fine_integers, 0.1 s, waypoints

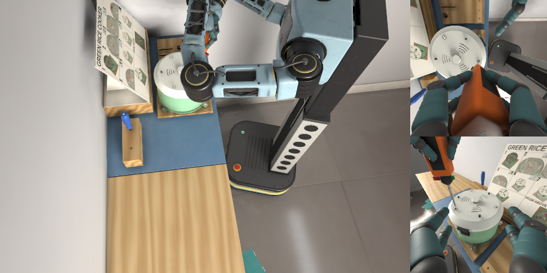R 427 -144 1029, 35 86 -38, 92 -38 0, 100, tips 19 -58 131, 19 59 131, -19 58 131, -19 -58 131. L 393 -9 1116, -2 0 -100, -95 -30 1, 18, tips 20 17 128, 19 -17 129, -19 -16 129, -19 18 130. Base. Camera 242 768 1971, 7 -42 -90, -98 -19 2
42685,-14365,102891,-18197,-12193,-12254,10029,1857,-5798,13105,1857,5850,13138,-1857,5843,13117,-1857,-5791,13103,39289,-940,111624,25287,-18509,-202,1768,1996,1723,12833,1857,-1665,12915,-1857,-1578,12911,-1857,1815,12958,0,0,0

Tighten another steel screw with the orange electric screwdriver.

42677,-14352,102895,-18226,-12354,-12146,10043,1857,-5833,13165,1857,5841,13146,-1857,5834,13125,-1857,-5852,13141,39046,-810,111075,25287,-18516,-194,378,1858,-1567,10733,1857,3219,8423,-1557,3116,8511,-1857,-3185,8450,-24,-7,1
